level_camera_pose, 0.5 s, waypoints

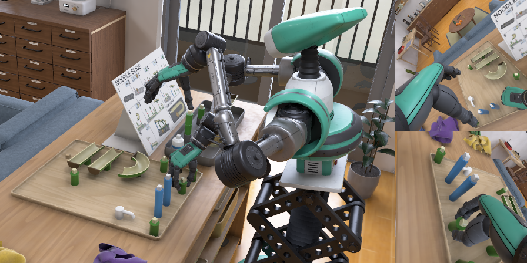R 29 938 1385, 0 100 0, -86 -1 -51, 22, tips 15 25 125, 24 62 126, 6 61 126, -10 40 66, -21 39 60. L -23 620 1325, 0 100 0, 94 0 -33, 96, tips 15 12 123, 21 -106 124, 4 -106 125, -13 -107 122, -28 -104 102. Base. Camera 975, 4 47 88, 100 -9 0
R507734596500600500414499449022t500500500i500500500m500500500r500500500l500500500 L494655581500600500594500467096t500500500i500500500m500500500r500500500l500500500 B500500500

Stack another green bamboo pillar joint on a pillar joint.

R507712597500600500414499449004t501519494i498491496m500491495r500500495l501501496
